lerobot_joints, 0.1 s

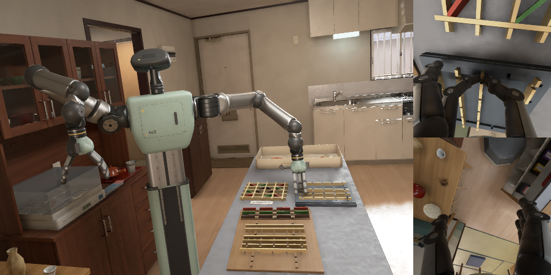R joints -23 134 31 120 -68 34 57, 444 -326 357, 0 0 -100, 0 100 0, 126, tips 0 -75 145, 23 74 147, 0 74 147, -23 74 147. L joints 90 119 -120 101 -53 -3 41, 195 646 42, 14 0 -99, -87 48 -12, 0, tips 0 9 144, 23 -77 145, 0 -8 145, -23 -86 142. Torso joints 831. Base. Camera 1659 -128 687, -96 20 -20, 23 97 -11
{"right_j1.pos": -23.3, "right_j2.pos": 133.7, "right_j3.pos": 30.7, "right_j4.pos": 119.5, "right_j5.pos": -67.8, "right_j6.pos": 33.5, "right_j7.pos": 57.0, "right_grip.pos": 100, "right_thumb_x.pos": 0.0, "right_thumb_y.pos": -75.3, "right_thumb_z.pos": 145.1, "right_index_x.pos": 23.0, "right_index_y.pos": 73.6, "right_index_z.pos": 146.7, "right_middle_x.pos": 0.0, "right_middle_y.pos": 73.6, "right_middle_z.pos": 146.7, "right_ring_x.pos": -23.0, "right_ring_y.pos": 73.6, "right_ring_z.pos": 146.7, "left_j1.pos": 90.0, "left_j2.pos": 119.2, "left_j3.pos": -119.8, "left_j4.pos": 101.5, "left_j5.pos": -53.1, "left_j6.pos": -2.9, "left_j7.pos": 41.2, "left_grip.pos": 0, "left_thumb_x.pos": 0.0, "left_thumb_y.pos": 9.2, "left_thumb_z.pos": 144.1, "left_index_x.pos": 23.0, "left_index_y.pos": -77.4, "left_index_z.pos": 145.2, "left_middle_x.pos": 0.0, "left_middle_y.pos": -8.3, "left_middle_z.pos": 145.4, "left_ring_x.pos": -23.0, "left_ring_y.pos": -86.2, "left_ring_z.pos": 141.8, "t1.pos": 830.5, "forward.pos": 0.0, "left.pos": 0.0, "turn_left.pos": 0.0}

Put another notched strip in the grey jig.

{"right_j1.pos": -23.3, "right_j2.pos": 133.8, "right_j3.pos": 30.7, "right_j4.pos": 119.5, "right_j5.pos": -67.8, "right_j6.pos": 33.5, "right_j7.pos": 57.0, "right_grip.pos": 100, "right_thumb_x.pos": 0.0, "right_thumb_y.pos": -75.3, "right_thumb_z.pos": 145.1, "right_index_x.pos": 23.0, "right_index_y.pos": 73.6, "right_index_z.pos": 146.8, "right_middle_x.pos": 0.0, "right_middle_y.pos": 73.6, "right_middle_z.pos": 146.8, "right_ring_x.pos": -23.0, "right_ring_y.pos": 73.6, "right_ring_z.pos": 146.8, "left_j1.pos": 89.9, "left_j2.pos": 119.3, "left_j3.pos": -119.6, "left_j4.pos": 101.6, "left_j5.pos": -53.2, "left_j6.pos": -2.9, "left_j7.pos": 41.2, "left_grip.pos": 0, "left_thumb_x.pos": 0.0, "left_thumb_y.pos": 10.2, "left_thumb_z.pos": 144.1, "left_index_x.pos": 23.0, "left_index_y.pos": -78.2, "left_index_z.pos": 145.2, "left_middle_x.pos": 0.0, "left_middle_y.pos": -9.3, "left_middle_z.pos": 145.4, "left_ring_x.pos": -23.0, "left_ring_y.pos": -86.4, "left_ring_z.pos": 141.6, "t1.pos": 830.5, "forward.pos": 0.0, "left.pos": 0.0, "turn_left.pos": 0.0}
